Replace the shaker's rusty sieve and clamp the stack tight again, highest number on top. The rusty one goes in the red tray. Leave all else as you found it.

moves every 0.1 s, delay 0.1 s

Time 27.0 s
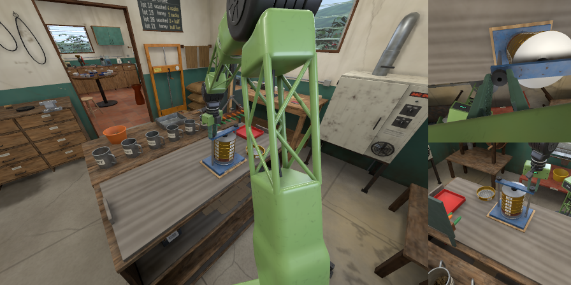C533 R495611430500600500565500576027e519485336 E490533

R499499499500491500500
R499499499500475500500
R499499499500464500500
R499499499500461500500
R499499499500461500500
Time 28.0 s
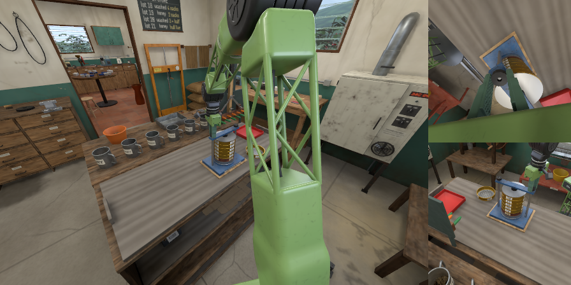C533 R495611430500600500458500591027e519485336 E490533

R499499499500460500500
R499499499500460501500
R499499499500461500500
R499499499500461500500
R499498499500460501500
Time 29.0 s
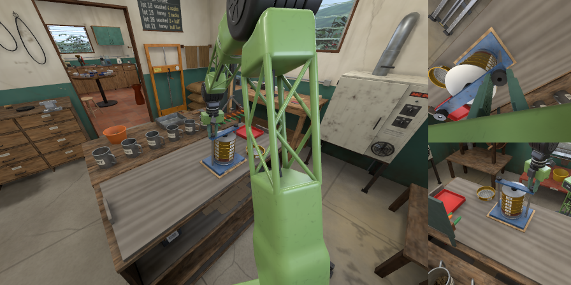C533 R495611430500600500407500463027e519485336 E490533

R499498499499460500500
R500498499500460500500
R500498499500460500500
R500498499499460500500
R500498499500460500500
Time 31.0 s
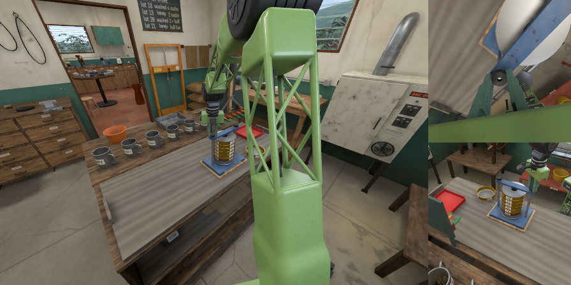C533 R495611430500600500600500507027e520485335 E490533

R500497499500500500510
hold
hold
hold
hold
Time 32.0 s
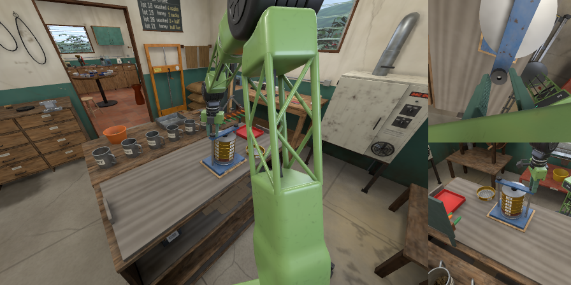C533 R495610429500600500594500466037e520485335 E490533

R500500501500539500500
R500500500500539500500
R499501500500539500500
R500500500500539500500
R500500500500539500500
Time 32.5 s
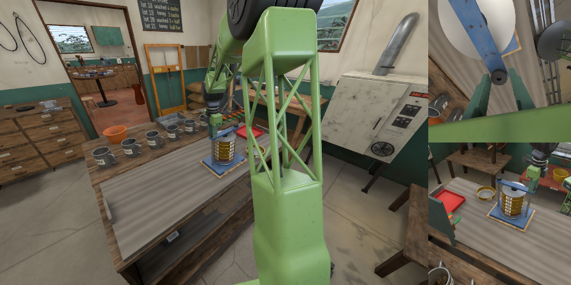C533 R495611430500600500538500407037e520485335 E490533

R500500500500539500500
R500500500500538500500
R500500500500538500500
R500500500500539500500
R500500500500539500500
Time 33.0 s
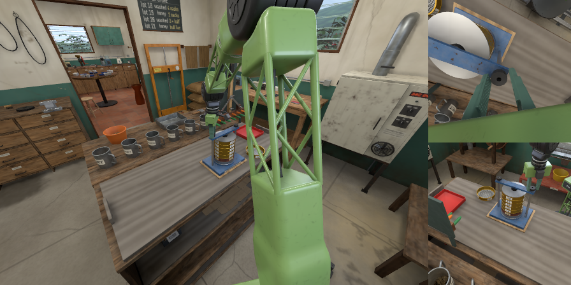C533 R495611430500600500472500404037e519485335 E490533

R500500500500539500500
R500500500500539500500
R500500500500539501500
R500500500500539501500
R500500500500539500500
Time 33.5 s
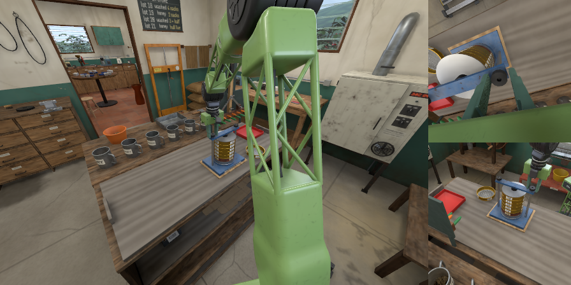C533 R495611429500600500414500450037e519485335 E490533

R500500500499539500500
R500500500500539500500
R500500500500539500500
R499500500500539500500
R500500500500539500500
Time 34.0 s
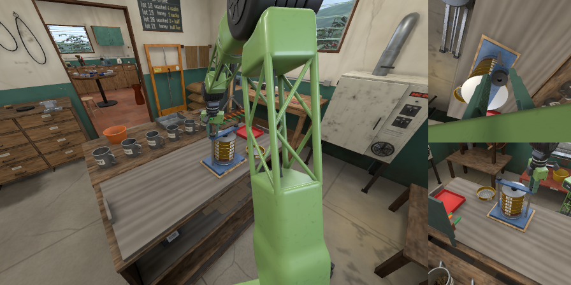C533 R495611430500600500403500523037e520485335 E490533

R500500500500539500500
R500500500500539500500
R500501500500539500500
R500500500500538500500
R500500500500538500500
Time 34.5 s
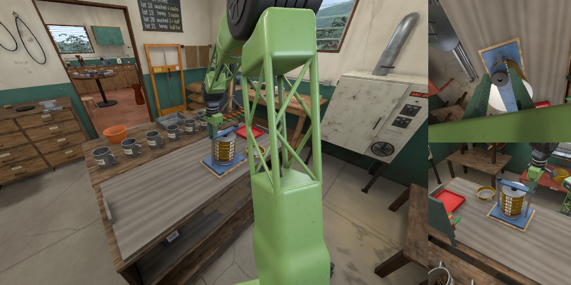C533 R495611430500600500451500587037e519485336 E490533

R500500500500539500500
R500500500500539500500
R500500500500539500500
R500500500500539500500
R500500500500539500500
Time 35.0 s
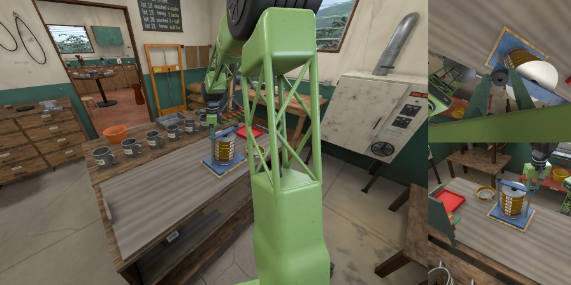C533 R495611430500600500517500599037e519485336 E490533

R500500500500539500500
R500500500500534500500
R500500500500519500500
hold
hold
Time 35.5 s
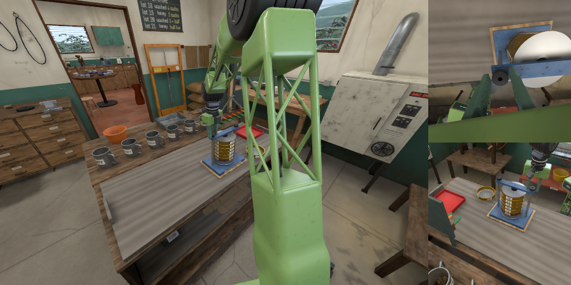C533 R495611430500600500566500575037e519485336 E490533

R500500500500500500463
hold
hold
hold
hold
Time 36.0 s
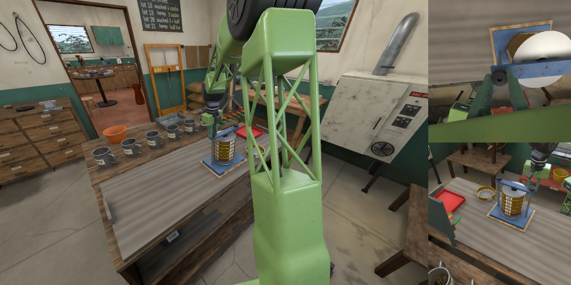C533 R495611430500600500566500575027e519485336 E490533

hold
R500500499500499500500
R500499499500488500500
R500499499500472500500
R499499499500463500500
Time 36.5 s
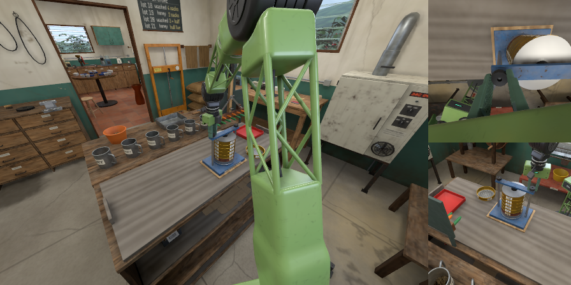C533 R495611430500600500555500583027e519485336 E490533

R499499499500460500500
R499499499500460500500
R500499499500460500500
R500499499500460500500
R499499499500460500500
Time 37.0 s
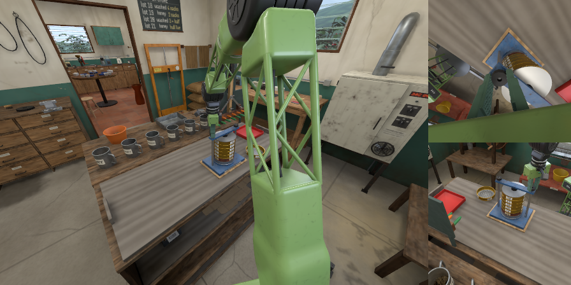C533 R495611430500600500483500599027e519485336 E490533

R499499499500460500500
R499499499500460500500
R500499499500460500500
R500499499500461500500
R499499499500461500500
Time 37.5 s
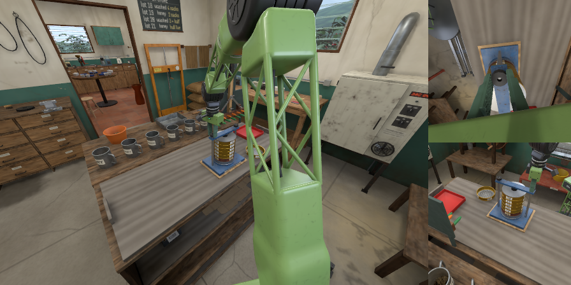C533 R495611430500600500416500554027e519485336 E490533

R499499499500460500500
R499499499500460500500
R500499499500460500500
R500499499500460500500
R499498499500460500500
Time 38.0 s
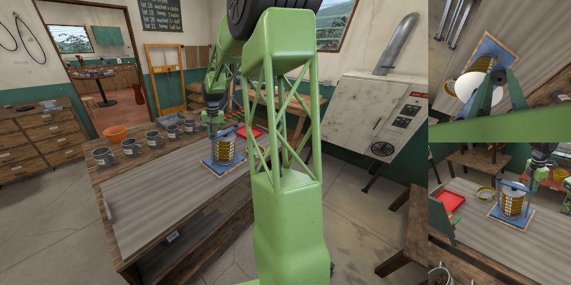C533 R495611430500600500402500482027e519485335 E490533

R499498499500460500500
R499498499500460500500
R500498499500460500500
R500498499500460500500
R500498499500461500500
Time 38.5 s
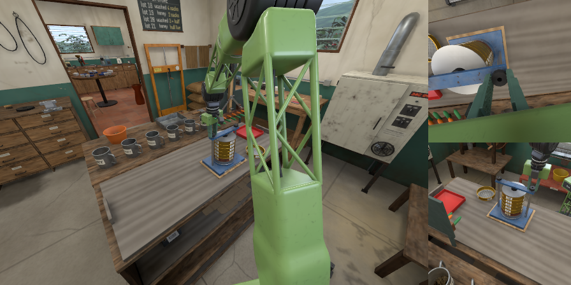C533 R495611430500600500441500419027e519485335 E490533

R499498499500461500500
R499498499500460500500
R500498499500460500500
R500498499500460500500
R500498499500460500500
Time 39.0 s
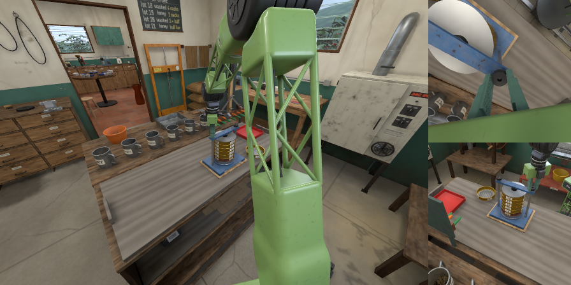C533 R495611430500600500512500401027e520485335 E490533

R500498499500460500500
R500498499500460500500
R500498499500460500500
R500498499500460500500
R500498499500460500500
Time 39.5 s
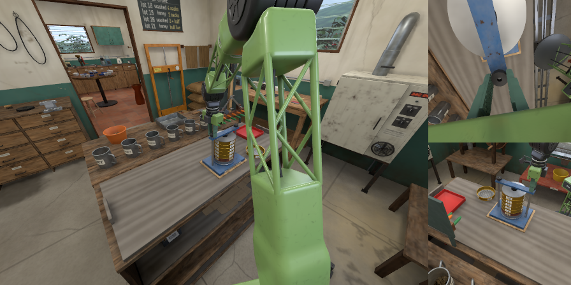C533 R495611430500600500577500436027e520485335 E490533

R500498499500461500500
R500498499500461500500
R500497499500460500500
R500497499500466500500
R500497499500482500500
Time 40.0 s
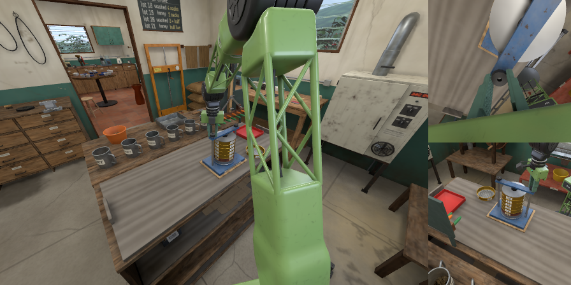C533 R495611430500600500600500497027e520485335 E490533

hold
R500498499500499500500
hold
R500498499500499500510
hold
hold
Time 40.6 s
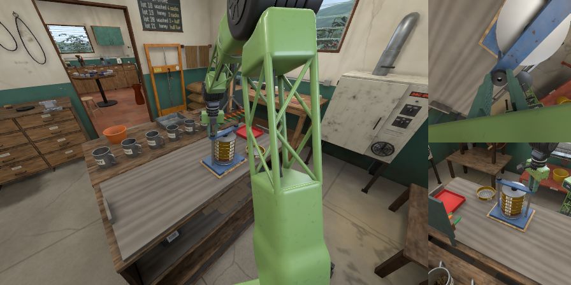C533 R495610430500600500600500507033e520485335 E490533

hold
R500500500500507500500
R500500500500522500500
R500500500500534500500
R500500500500538500500
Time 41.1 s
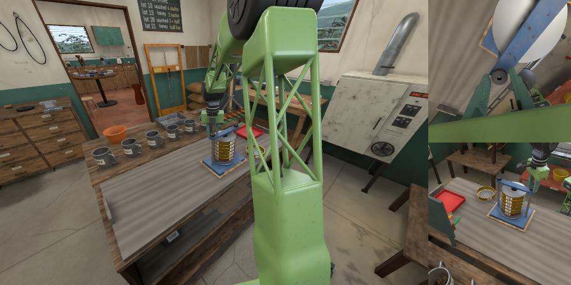C533 R495610430500600500599500485037e520485335 E490533

R500500500500539500500
R499500500500539500500
R499500500500539500500
R500500500500539500500
R501500500500539500500
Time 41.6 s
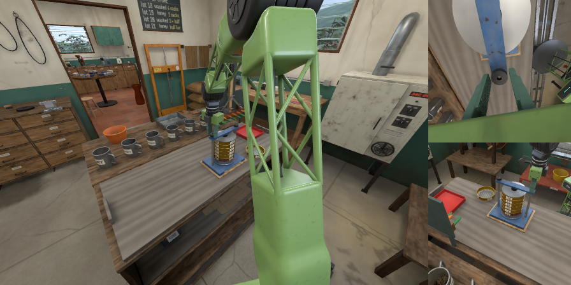C533 R495610429500600500561500421037e520485335 E490533

R500500500500539500500
R500500500500539500500
R500500500500539500500
R500500500500539500500
R500500500500539500500
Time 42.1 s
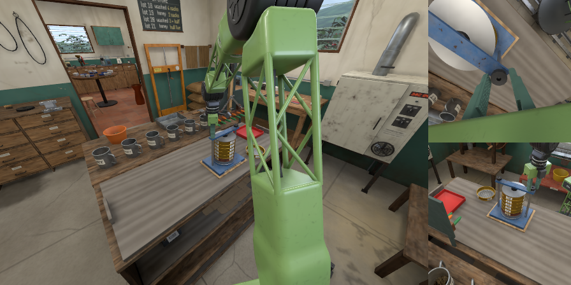C533 R495610429500600500498500400037e520485335 E490533

R500501500500539500500
R500501500500538500500
R500500500500538500500
R500500500500539501500
R500500500500539501500
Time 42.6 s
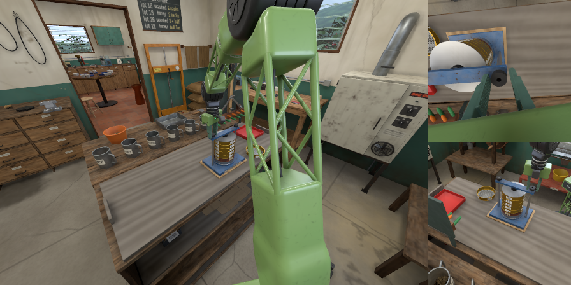C533 R495611429500600500425500434037e520485335 E490533

R500500500500539500500
R500500500500539500500
R500500500500539500500
R500500500500539500500
R499500501500539500500
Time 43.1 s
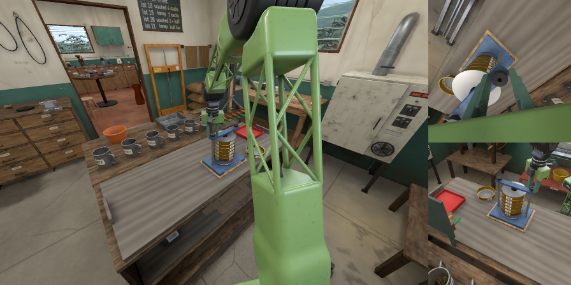C533 R495611429500600500400500503037e519485335 E490533

R500500500500539500500
R500500500500539500500
R500500500500533500500
R500500500500517500500
hold
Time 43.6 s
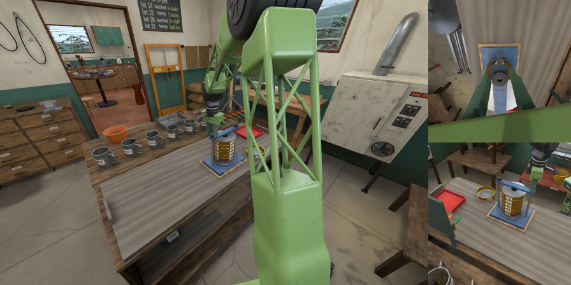C533 R495611430500600500422500563037e519485335 E490533

hold
R500500500500500500463
hold
hold
hold
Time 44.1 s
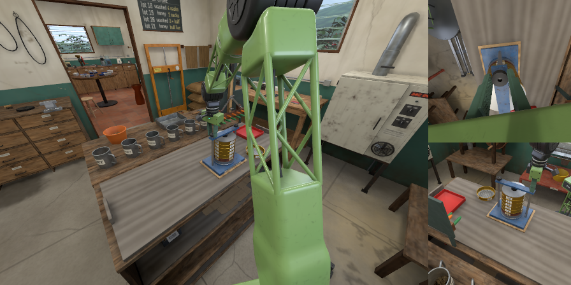C533 R495611430500600500425500566027e519485335 E490533

hold
hold
R500500500500499500500
R500500500500486500500
R500500500500470500500
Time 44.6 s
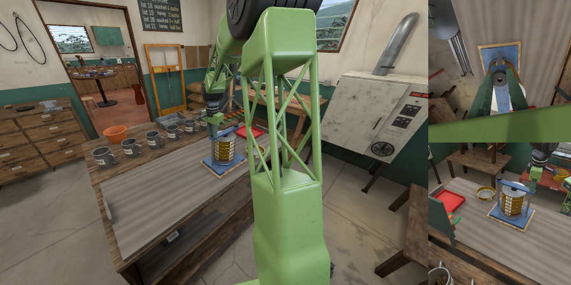C533 R495611430500600500422500563027e519485335 E490533

R500500500500462500500
R500500500500461500500
R500500500500461500500
R500499500500460500500
R500499500500460500500
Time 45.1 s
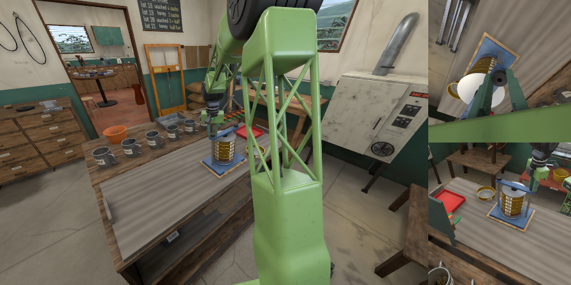C533 R495611429500600500401500488027e519485335 E490533

R499499500500461500500
R499499500500461500500
R499499500500460500500
R499499500500460500500
R499499500500461500500
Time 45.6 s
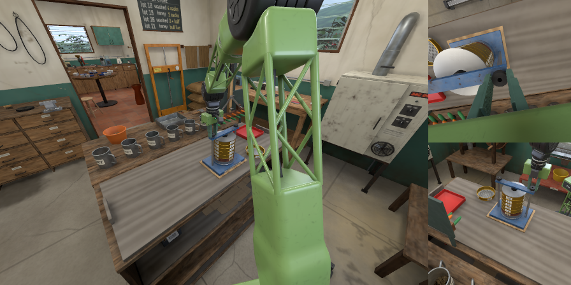C533 R495611430500600500437500422027e520485335 E490533

R499499500500461500500
R499499500500461500500
R499499499500460500500
R499499499500460500500
R499499499500461500500
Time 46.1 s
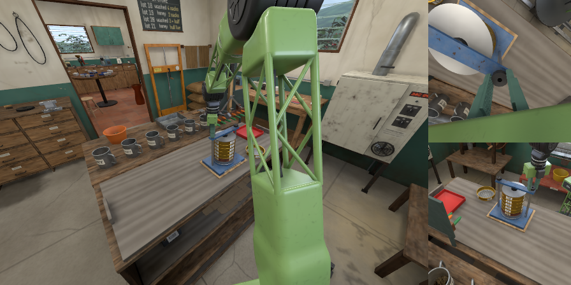C533 R495611430500600500508500400027e520485335 E490533

R499498499500461500500
R499498499500460500500
R499498499500460500500
R499498498500461500500
R499498498500461500500
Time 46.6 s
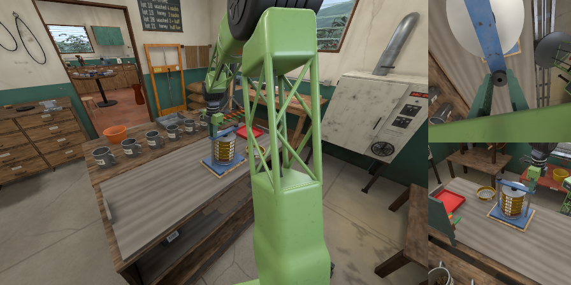C533 R495610430500600500569500428027e520485335 E490533

R499498498500460500500
R499498498500460500500
R499498498500462500500
R499499498500475500500
R499500498500490500500
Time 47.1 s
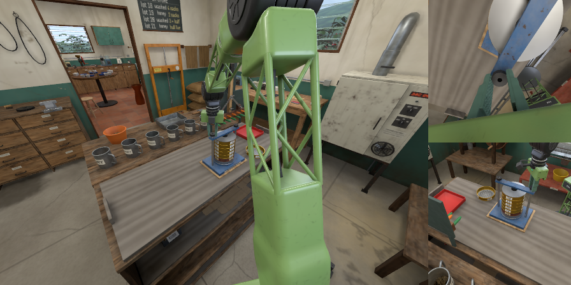C533 R495610430500600500600500492027e520485335 E490533

hold
hold
R500492498
R499484499
R493478501
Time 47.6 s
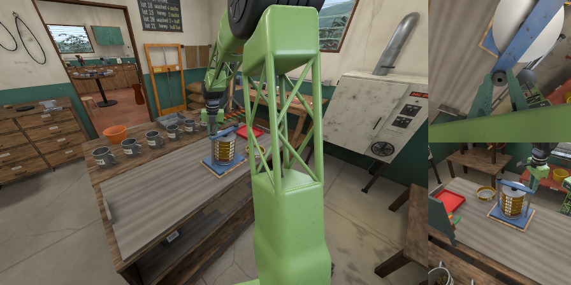C533 R495608430500600500600500497027e520484334 E490533

R486477506499503500500
R479481510499516500500
R473488513500529500500
R469497515500534500500
R468504515500535500500
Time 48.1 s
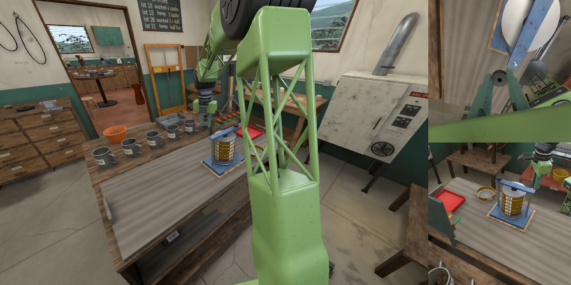C533 R482598436500600500592500461027e515486336 E490533

R471512514500535500500
R473520513501536500500
R477526511501537500500
R480530509500536501500
R484532508500536501500
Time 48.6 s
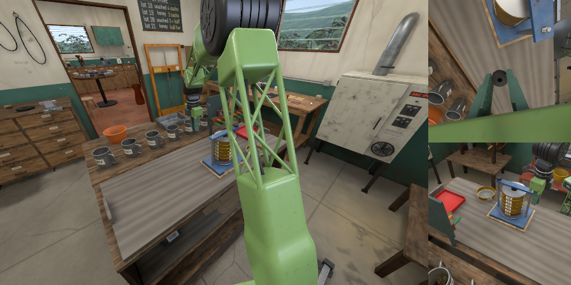C533 R469608442500600500551500414027e507491345 E490533

R487533508500537500500
R488534506500537500500
R489535505500536500500
R491535505500536500500
R492535505500537500500
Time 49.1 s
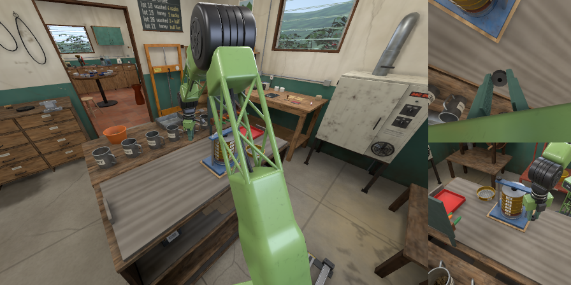C533 R462629446500600500477500403027e499501358 E490533

R493536504500537500500
R493536504501536500500
R493536504501536500500
R494536503500537500500
R495536503500537500500
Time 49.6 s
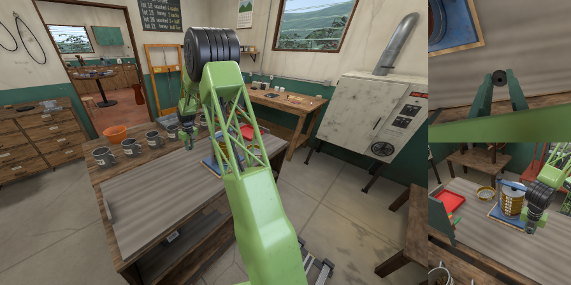C533 R458647448500600500423500436027e494508366 E490533

R495536502500535500500
R496533502500529500500
R498530501500522500500
R499523501500512501500
R499516500
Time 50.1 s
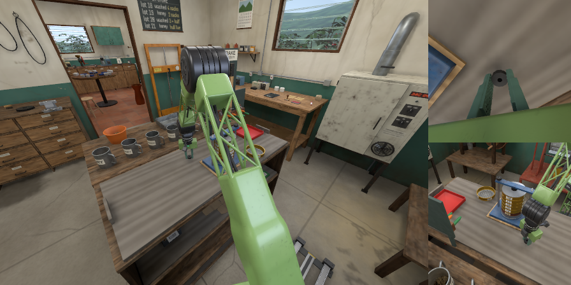C533 R456666449500600500401500485027e489518375 E490533

R500508500
hold
R500501500
R500501500
R500501500500500500513
hold
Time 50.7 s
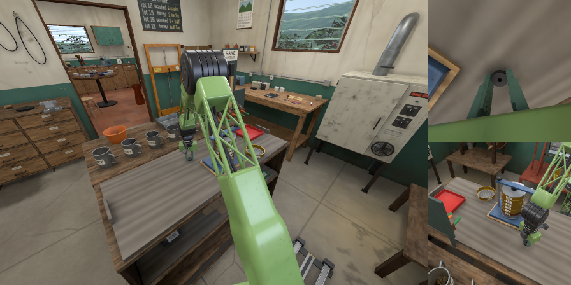C533 R456669449500600500401500486027e488520378 E490533

hold
hold
R500499500
R500491500
R501481500
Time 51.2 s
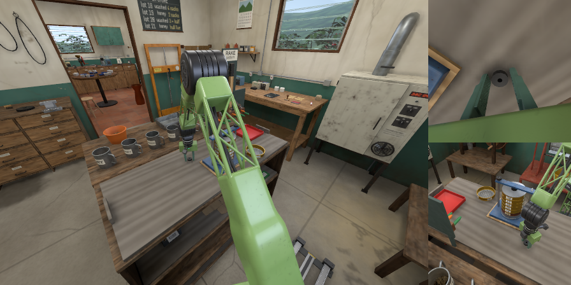C533 R456669449500600500401500486040e488520377 E490533

R503470500500502500500
R507464501500505500503
R513461502500517499500
R518460504500530500500
R522461504500536500500
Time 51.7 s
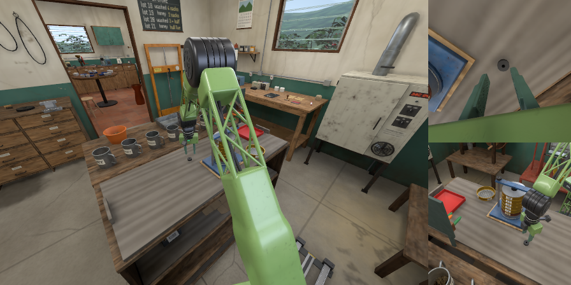C533 R461650450500600500400500505043e495510368 E490533

R525462504500537500500
R525463504500537500500
R526464504500537500500
R527464504500537500500
R528465505500537500500
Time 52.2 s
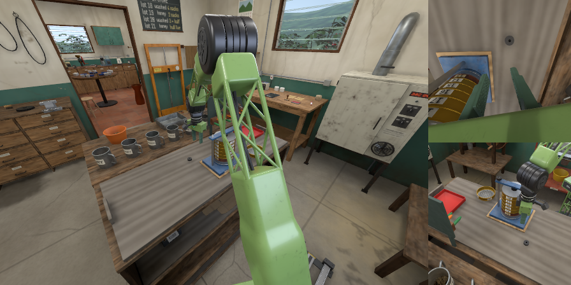C533 R473631451500600500424499564043e504502361 E490533

R529465505499537500500
R529466504499537500500
R530467504500537499500
R531468505500537499500
R532469505500537500500
